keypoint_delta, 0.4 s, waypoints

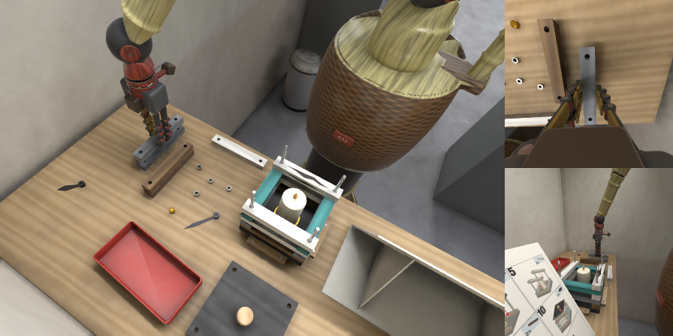R -201 631 510, 1 100 1, -86 1 52, 27. Base. Camera 695, 7 83 55, 100 -8 0

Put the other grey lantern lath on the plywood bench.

R503521500474500513520500485 B500500500
